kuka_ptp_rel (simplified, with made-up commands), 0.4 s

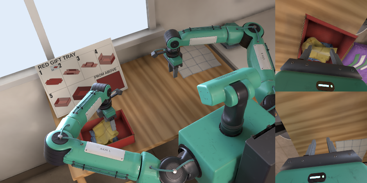R joints 104 32 -89 100 103 -96 -14, 565 -107 933, 0 1 -100, 99 -12 0, 38. L joints 118 51 -122 108 108 -81 -38, 533 287 835, -12 2 -99, -99 -3 12, 65. Torso joints 454. Base. Camera -402 554 2040, 63 -29 -72, -51 -86 -9

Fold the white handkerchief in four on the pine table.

L: PTP_REL {A1 -0.99, A2 -0.56, A3 -0.03, A4 0.17, A5 -0.59, A6 0.94, A7 0.73}
